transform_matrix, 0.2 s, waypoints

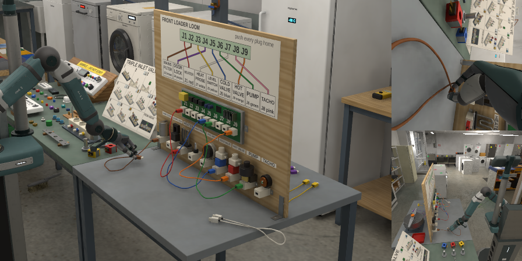R 35 623 39, 47 51 -72, -73 68 0, 5, tips 15 31 124, 16 58 126, 7 44 64. Base. Camera 2248 -364 995, -82 48 -33, 51 86 -1
matrix: -0.492 -0.729 0.475 0.035 -0.526 0.684 0.505 0.623 -0.693 -0.001 -0.721 0.039; gripper: 0.005; thumb: 0.015 0.031 0.124; index: 0.016 0.058 0.126; middle: 0.007 0.044 0.064
base: 0.000 0.000 0.000

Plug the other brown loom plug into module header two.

matrix: -0.469 -0.759 0.452 0.007 -0.547 0.652 0.525 0.626 -0.693 -0.001 -0.721 0.048; gripper: 0.000; thumb: 0.017 0.046 0.120; index: 0.018 0.042 0.120; middle: 0.007 0.045 0.063
base: 0.000 0.000 0.001
